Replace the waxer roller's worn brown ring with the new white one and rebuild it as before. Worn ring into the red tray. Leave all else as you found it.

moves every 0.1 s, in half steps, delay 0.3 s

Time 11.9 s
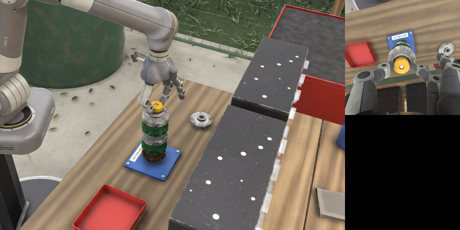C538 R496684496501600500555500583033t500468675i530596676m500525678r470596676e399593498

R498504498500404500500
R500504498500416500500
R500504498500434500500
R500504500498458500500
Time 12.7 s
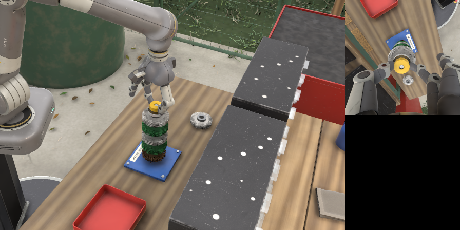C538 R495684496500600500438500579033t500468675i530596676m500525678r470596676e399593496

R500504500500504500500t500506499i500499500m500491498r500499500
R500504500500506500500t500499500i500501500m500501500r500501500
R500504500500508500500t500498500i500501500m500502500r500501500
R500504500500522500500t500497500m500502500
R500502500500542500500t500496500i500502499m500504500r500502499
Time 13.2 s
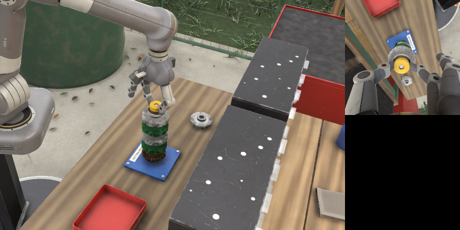C538 R495684496500600500437500578034t500468676i530594676m500526678r470594676e399593496

R502500502500568500500t500496500i500515492m500507500r500515492
R502498500500590500500i500519489m500505500r500519489
R502498500500598500500t500501500i500518489r500518489
R502500500500600500500i500514490r500514490
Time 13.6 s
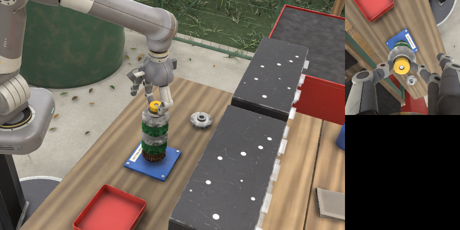C538 R495684496500600500452500588041t500464676i530596676m500529678r470596676e399593497

R502500500500600500500i500510492r500510492
R502500498500598500500i500506495r500506495
R500498500500598498500i500503497r500503497
R500500500500600498500r500502498
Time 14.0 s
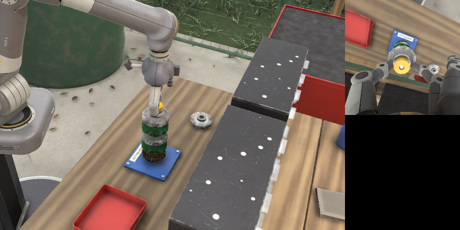C538 R496684496500600500522500598047t500463676i530618663m500534678r470618663e400593498

R500500498500600500500i500502498r500502498
R500500498502598500500i500504496r500504497
R500500498502598500500
R500498498500598500500r500502498
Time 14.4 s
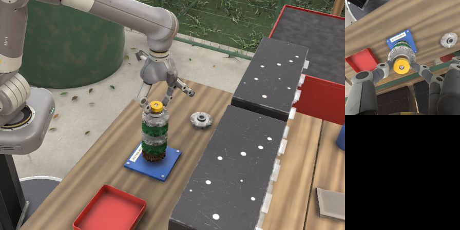C538 R496684496500600500583500555047t500464676i530622660m500534678r470622659e399593499

R500500498500600500500
R500500500500598500500
R498500498500598500500
R500500498500598500500
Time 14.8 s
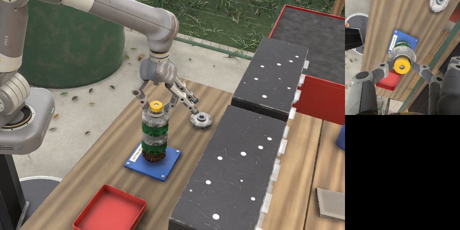C538 R496684495500600500598500482047t500464676i530622660m500534678r470625657e400593500

R500500500500600500500
R498500500500598500500e498500496
R498500500500596500500
R498498498500596500500
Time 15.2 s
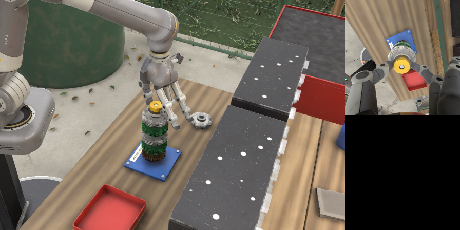C538 R496684495500600500559500419047t500464676i530622660m500534678r470625656e400593501

R498500502500594500500
R498500500500594500500
R500500500500594500500
R500500500500594500500
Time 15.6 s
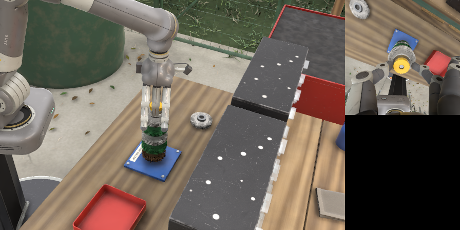C538 R495684495500600500488500401047t500464676i530622660m500534678r470625656e399593501

R498500502500594500500
R498500502500594500500
R500500502500592500500
R500500502500580500500
